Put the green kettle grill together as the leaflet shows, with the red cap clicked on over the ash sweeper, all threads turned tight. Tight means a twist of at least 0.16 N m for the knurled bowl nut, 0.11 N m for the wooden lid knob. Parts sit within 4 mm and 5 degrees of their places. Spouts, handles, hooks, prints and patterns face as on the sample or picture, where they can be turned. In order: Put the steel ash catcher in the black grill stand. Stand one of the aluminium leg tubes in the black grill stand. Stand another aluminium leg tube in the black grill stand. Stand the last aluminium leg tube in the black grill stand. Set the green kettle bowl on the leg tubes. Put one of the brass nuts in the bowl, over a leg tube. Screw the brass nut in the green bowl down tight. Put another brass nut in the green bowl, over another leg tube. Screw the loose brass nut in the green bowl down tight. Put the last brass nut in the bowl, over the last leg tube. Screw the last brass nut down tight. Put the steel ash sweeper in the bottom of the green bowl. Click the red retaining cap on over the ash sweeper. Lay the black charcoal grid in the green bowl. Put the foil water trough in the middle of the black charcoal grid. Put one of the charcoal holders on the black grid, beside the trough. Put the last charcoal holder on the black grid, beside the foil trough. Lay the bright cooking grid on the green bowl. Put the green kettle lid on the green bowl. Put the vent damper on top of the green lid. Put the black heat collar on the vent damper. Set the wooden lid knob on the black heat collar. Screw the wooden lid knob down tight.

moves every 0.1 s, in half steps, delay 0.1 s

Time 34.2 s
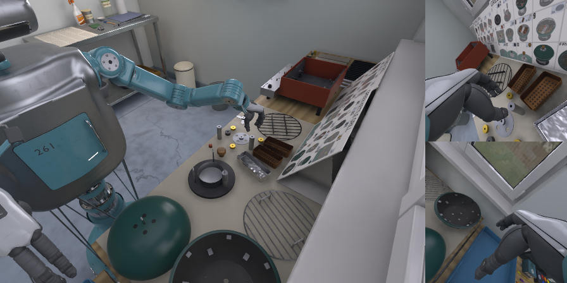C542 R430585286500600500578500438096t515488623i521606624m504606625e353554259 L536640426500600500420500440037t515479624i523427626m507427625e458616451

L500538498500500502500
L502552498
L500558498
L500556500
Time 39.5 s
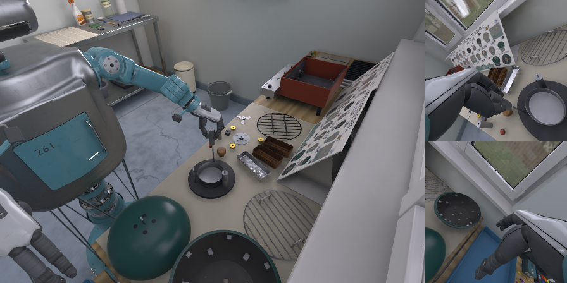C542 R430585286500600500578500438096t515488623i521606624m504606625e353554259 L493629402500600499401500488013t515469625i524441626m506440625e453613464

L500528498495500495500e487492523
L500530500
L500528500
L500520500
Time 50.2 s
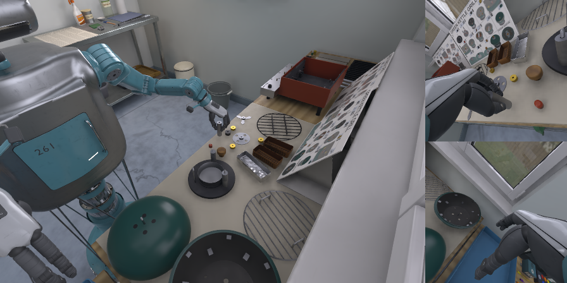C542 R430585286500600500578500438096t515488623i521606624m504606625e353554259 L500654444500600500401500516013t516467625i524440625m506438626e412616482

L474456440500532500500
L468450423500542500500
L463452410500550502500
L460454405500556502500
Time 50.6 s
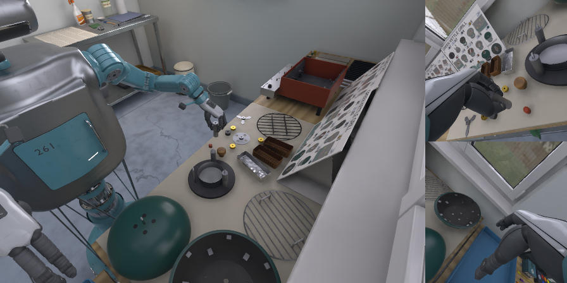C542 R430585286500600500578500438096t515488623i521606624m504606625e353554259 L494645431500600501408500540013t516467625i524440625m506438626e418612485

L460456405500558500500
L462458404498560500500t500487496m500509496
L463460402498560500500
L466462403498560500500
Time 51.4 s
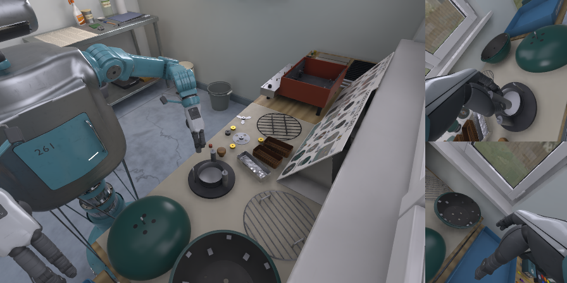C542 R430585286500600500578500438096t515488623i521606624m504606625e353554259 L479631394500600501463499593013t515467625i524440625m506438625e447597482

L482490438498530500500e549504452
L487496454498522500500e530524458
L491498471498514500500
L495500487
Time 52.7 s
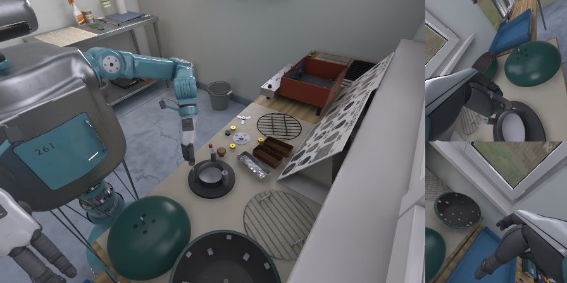C542 R430585286500600500578500438096t515488623i521606624m504606625e353554259 L475631379501600500489500599013t515467625i524440625m506438625e459597472

L500528502498500498500
L502522502
L502516500
L500510498
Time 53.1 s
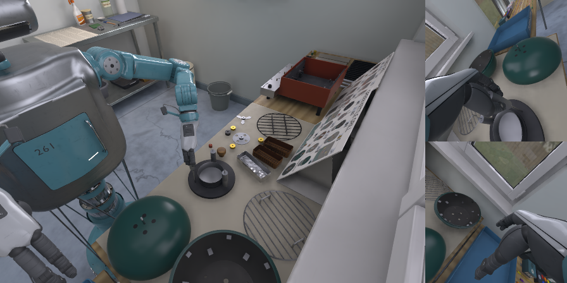C542 R430585286500600500578500438096t515488623i521606624m504606625e353554259 L475636379502600499489501599013t515467625i524440625m506438625e457598473

hold
L500500500
L500500500
hold
hold
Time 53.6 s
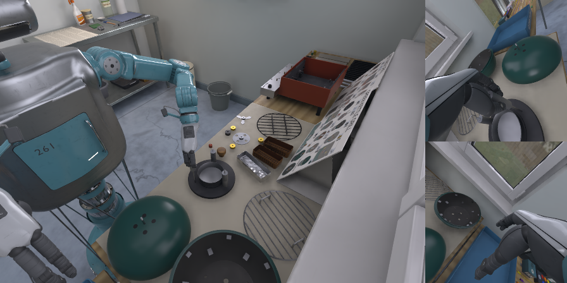C542 R430585286500600500578500438096t515488623i521606624m504606625e353554259 L475637379502600499489501599013t515467625i524440625m506438625e457599473

L500508500
L500518500
L500536500
L500550500
L500562500
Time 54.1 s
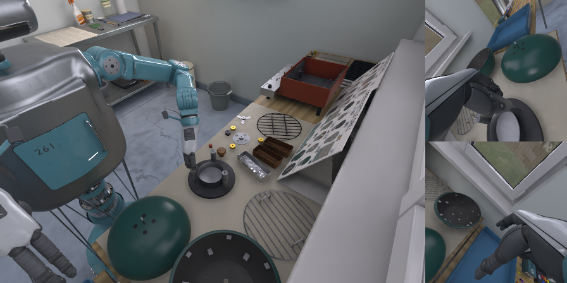C542 R430585286500600500578500438096t515488623i521606624m504606625e353554259 L475643379502600499489501599013t515467625i524440625m506438625e455601473

L500562500
L500556500
L500544500
L500528500
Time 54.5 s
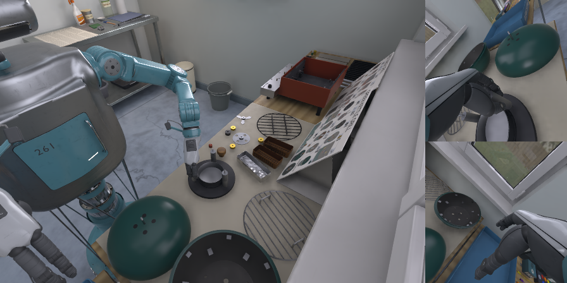C542 R430585286500600500578500438096t515488623i521606624m504606625e353554259 L475655379502600499489501599013t515467625i524440625m506438625e452606472

L500514500t500490497i499504499m500507497
Lt500497499i500501499m500502499
Lt500501500i500499500m500499500
L500500500t500501500m500499500
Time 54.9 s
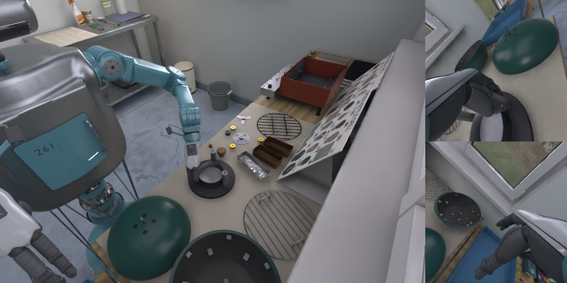C542 R430585286500600500578500438096t515488623i521606624m504606625e353554259 L475658379502600499489501599014t515467625i524440625m506438625e451607472

Lt500501500i500498500m500498500
Lt500502500i500497500m500498500
Lt500506500i500494500m500494500
Lt500510500i500491500m500491500
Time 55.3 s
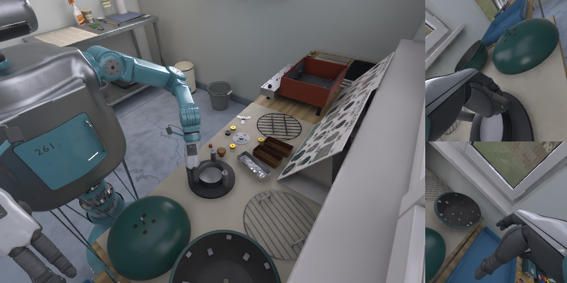C542 R430585286500600500578500438096t515488623i521606624m504606625e353554259 L475658379502600499489501599019t515470625i524437625m506435626e451607472

Lt500508500m500494500
hold
hold
hold
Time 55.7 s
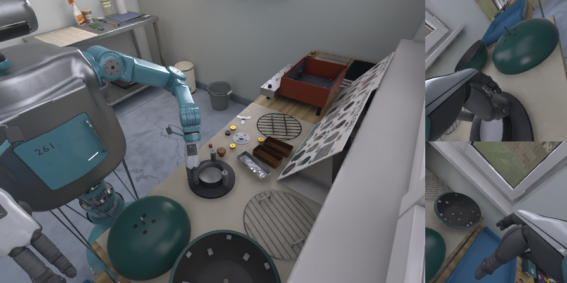C542 R430585286500600500578500438096t515488623i521606624m504606625e353554259 L475658379502600499489501599035t515479625i524428625m506428626e451607472

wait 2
L500492500
L500482500
L500466500
L502454498
L511444495500504498500
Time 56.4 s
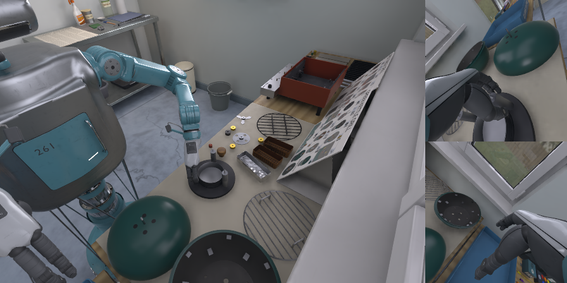C542 R430585286500600500578500438096t515488623i521606624m504606625e353554259 L475653379502600499489501599035t515479625i524428625m506428626e453604472

L524446488499508494500
L540460470498516490500
L549478452497522486500
L547500436496524484500
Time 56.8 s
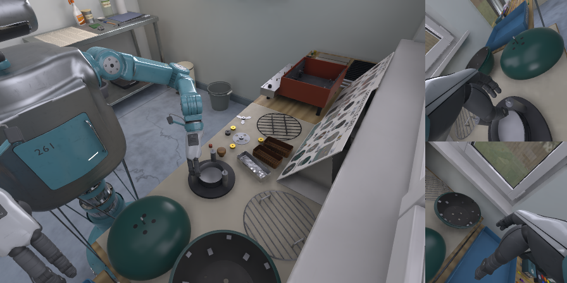C542 R430585286500600500578500438096t515488623i521606624m504606625e353554259 L480644376506600498495502600035t515479625i524428625m506428626e457603469

L539516428496522484500
L530522432495520489500
L522520442496514491500
L513516460497508495500
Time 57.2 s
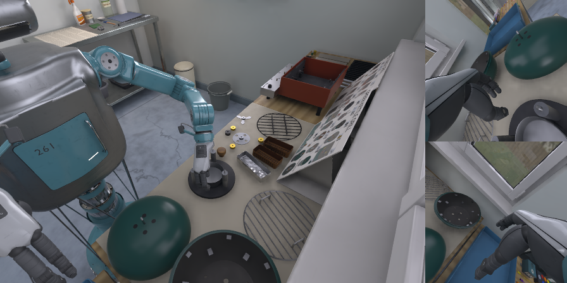C542 R430585286500600500578500438096t515488623i521606624m504606625e353554259 L488646362515599494511505599035t515479625i524428625m506428626e462610455

L509510475497504497500
L504504489500502498500
hold
hold
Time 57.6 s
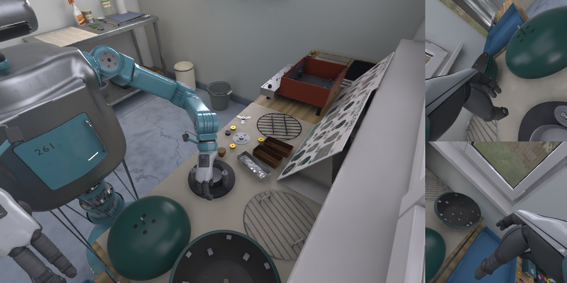C542 R430585286500600500578500438096t515488623i521606624m504606625e353554259 L491648356517598492516506599035t515479625i524428625m506428626e463612448

hold
R500498500 L500498502
Re502504500 Le500510500
Re504508499 L500498500e504516499
Re508514498 Le510520500
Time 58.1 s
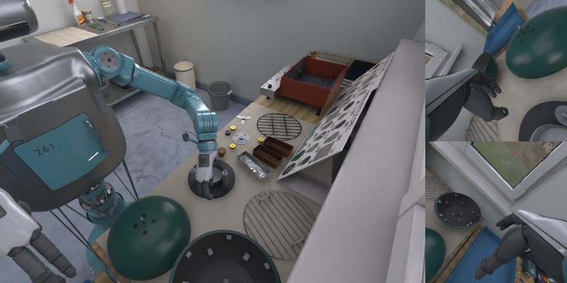C542 R430585286500600500578500438096t515488623i521606624m504606625e354555259 L490648356517598492516506599035t515479625i524428625m506428626e463614448

Re508516498 Le515522501
Re510518498 Le515526501
Re512520497 Le516526500
Re512520497 Le516526500
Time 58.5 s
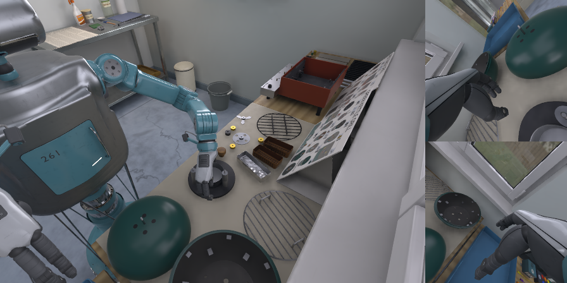C542 R430585286500600500578500438096t515488623i521606624m504606625e355558259 L491648356517598492516506599035t515479625i524428625m506428626e465618448

Re510518498 L500500500e514524499
R500500500e508514498 L500500500e512520499
R500502500e506510499 L500502500e508514500
Re504506499 Le504508499
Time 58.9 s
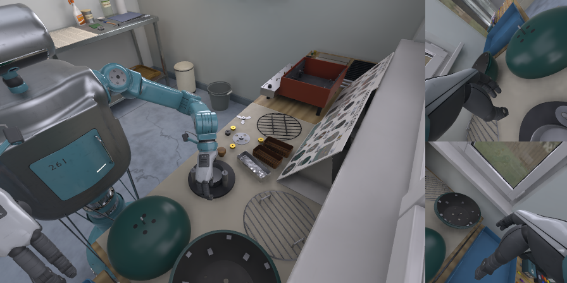C542 R430585286500600500578500438096t515488623i521606624m504606625e357562258 L491648356517598492516506599035t515479625i524428625m506428626e468623448

hold
hold
hold
R500502500
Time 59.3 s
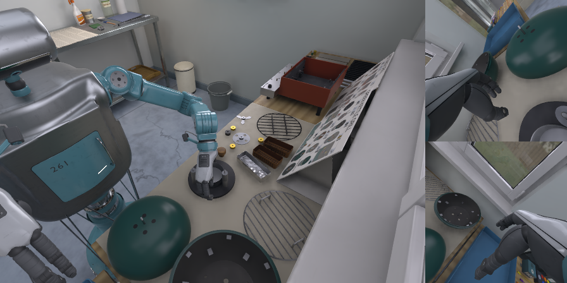C542 R430585286500600500578500438096t515488623i521606624m504606625e358562258 L491648356517598492516506599035t515479625i524428625m506428626e469624448

hold
Ri501500500
Ri502500500m501500500
Rm502500500
Rm502500500
Ri501500500
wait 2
R502502500i500498501 Lt500499499i500501500
R509508496498494500500t500505501i500491501m500494500 L506496490498502498500t500502499i500497500m500497499
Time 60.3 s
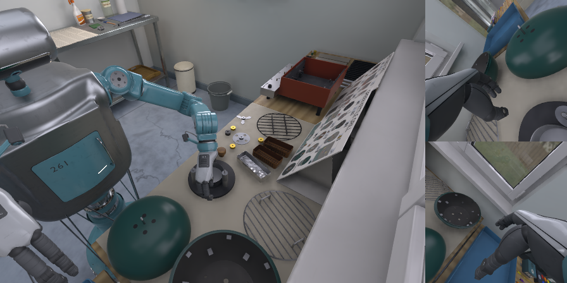C542 R430585286500600500578500438096t515488623i524605624m506606625e358562258 L491648356517598492516506599035t515478625i524428625m506428626e469624448

R519518492496488501500t500511501i500486501m500488500 L516492478497506497500t500502500m500497500
R534530486492478502500t500511501i500488500m500488500 L531484456496512493500
R541538482490472502500t500513500i500490499m500488500 L543476437495518489500
R535534484492476502500t500512500i500489500m500488500 L552468422493524487500
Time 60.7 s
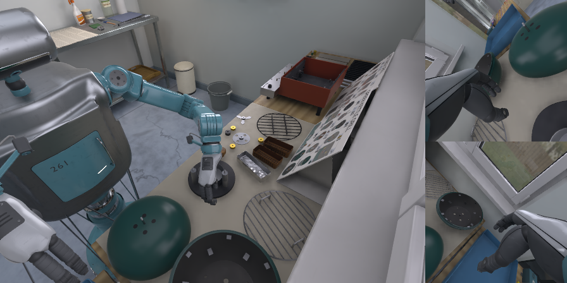C542 R435589284499600496585499447079t515499624i524591625m506595625e358565258 L495645349520597488522507597040t515480624i524425625m506425625e471624443

R524522488494482501500t500512500i500488500m500488500 L557466415488528484500
R513510495t500512500i500488500m500488500 L557468417486530483500
Rt500511500i500495500m500489500 L556470420486530485500
Rt500503500i500496500m500495500 L554472422486528485500
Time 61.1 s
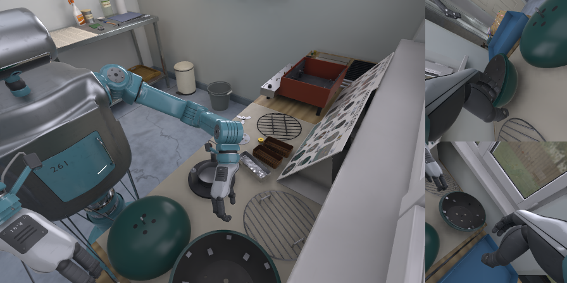C542 R440593282498600492590498457047t515515624i524576625m506578625e360568258 L508638329527593474545512589040t515480625i524425625m506425626e477619420

Rt500502500m500496500 L551478427487526487500
Rt500499500i500499500m500499500 L543486439489522488500
Rt500507499i500497499m500496499 L536492451490516492500
Rt500502500i500499500m500499500 L527498467492510494500
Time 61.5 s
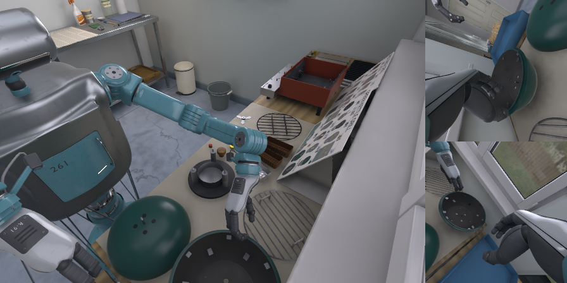C542 R440593282499600492590498456042t515517624i524574625m506574625e360568258 L518634315528588462560515579040t515480625i524425625m506425626e478611404

Rt500505500i500498500m500498500 L516500480497506497500
Rt500499500i500501500m500501500 L508502490500502498500
Ri500501500 L502500498
Rt500499500
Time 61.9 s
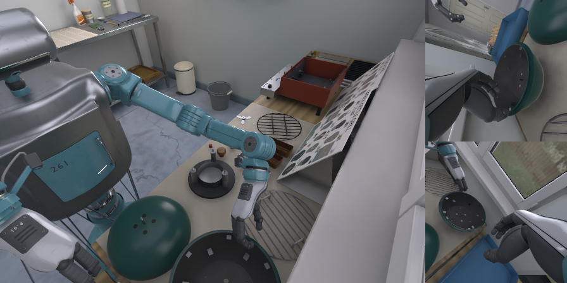C542 R440593282499600492590498456039t515520624i524574625m506574625e360568258 L520634312529587460562515577040t515480625i524425625m506425626e478609400

hold
hold
Re504510499
Re512528499
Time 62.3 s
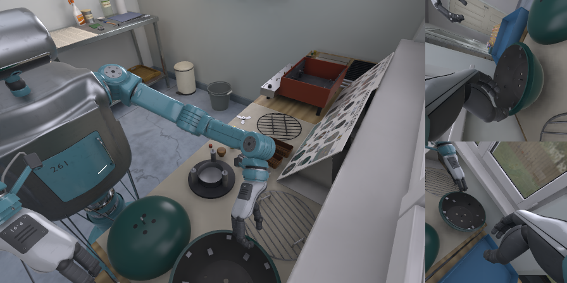C542 R440593282499600493590498456040t515519624i524574625m506574625e360568258 L520634313529587460562515577040t515480625i524425625m506425626e478609400

R500500502500498500500e521542501
Re523548503
Re524550505
Re520538506
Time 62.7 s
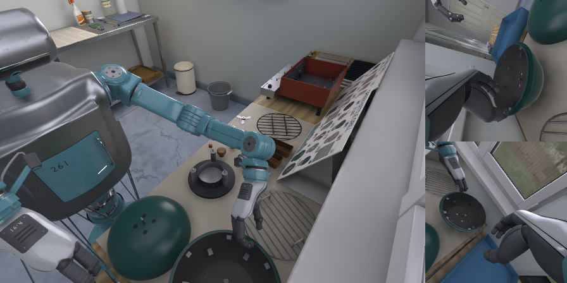C542 R440593282499600493590498457040t515520624i524574625m506574625e365578258 L520634313529587460562515577040t515480625i524425625m506425626e478609400

hold
R500500500
hold
hold
B500502500
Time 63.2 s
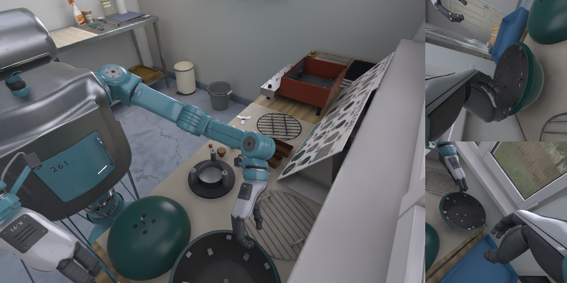C542 R440593282499600492590498457040t515520624i524574625m506574625e366580258 L520634313529587460562515577040t515480625i524425625m506425626e478609400

B499511500
B499526500
B499540501
L505502505 B498546501
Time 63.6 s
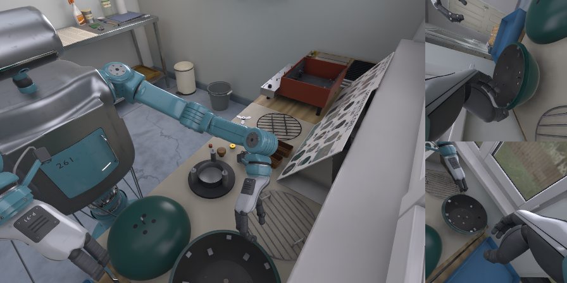C542 R445593290499600493590498457040t515520624i524574625m506574625e372580266 L525634321529587460562515577040t515480625i524425625m506425626e484609408

R502500502 B498544500
B499532500
B500515500
hold
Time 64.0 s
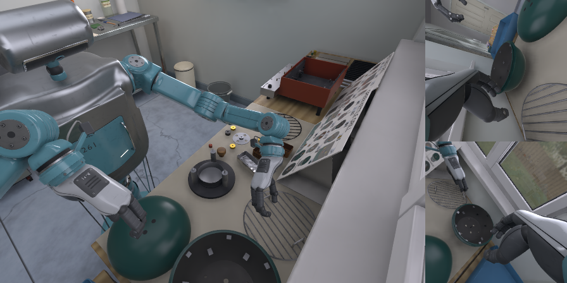C542 R455593302498600492590498457040t515520624i524574625m506574625e380580278 L535634333529587460562515577040t515480625i524425625m506425626e493609420

hold
hold
hold
hold
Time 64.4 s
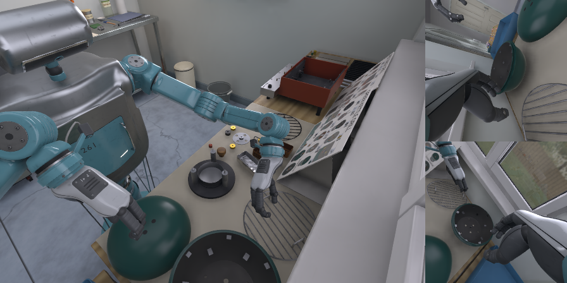C542 R454593301499600492590498457040t515520624i524574625m506574625e380580277 L534634332529587460562515577040t515480625i524425625m506425626e492609419

hold
hold
hold
R506508492498494500500 L494498491
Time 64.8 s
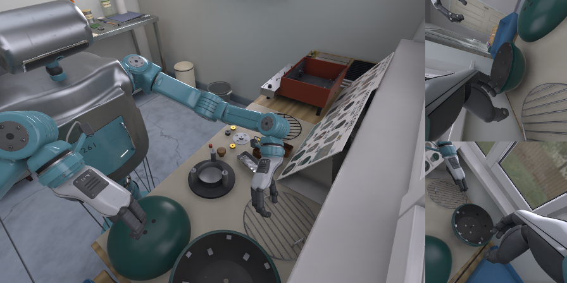C542 R454593301499600492590498457040t515520624i524574625m506574625e380580278 L534634332529587460562515577040t515480625i524425625m506425626e492609419

R512516483496488501500 L484496477
R517526474494482501500 L470496458
R520530471492478500500 L458494444
R515524476494482499500 L455496436
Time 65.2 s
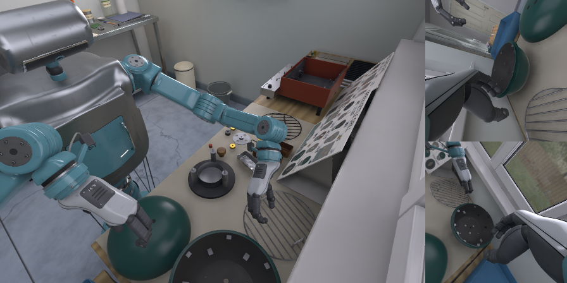C542 R457598296499599488595497469040t515520624i524574625m506574625e378583277 L528633324529587460562515577040t515480625i524425625m506425626e490609415

R509514486496490499500 L457498438
R505506495 L466502450
R502502500500498500500 L476504465
L485504481
